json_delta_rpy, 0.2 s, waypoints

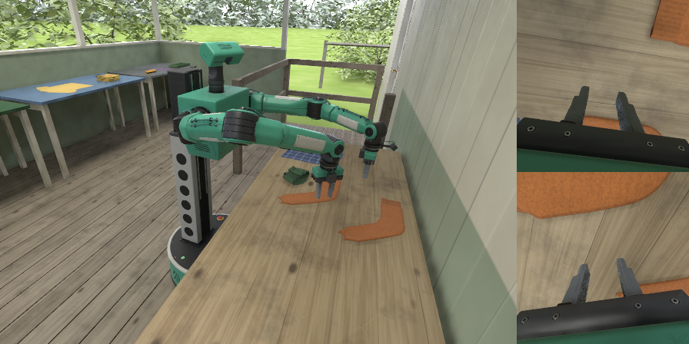R 640 -174 891, 1 0 -100, 79 62 1, 40. L 771 112 883, -1 0 -100, 6 -100 0, 40. Base. Camera 776 -1167 1493, -35 81 -47, 91 41 3

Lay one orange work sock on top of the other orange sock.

{"right": {"position": {"x": 3.5, "y": -1.6, "z": -3.4}, "rotation": {"roll": 0.1, "pitch": 0.3, "yaw": 0.0}}, "left": {"position": {"x": 3.4, "y": -1.8, "z": -3.5}, "rotation": {"roll": 0.2, "pitch": 0.3, "yaw": 0.0}}, "base": {"forward": 34.2, "left": -21.6, "turn_left": 0.1}}
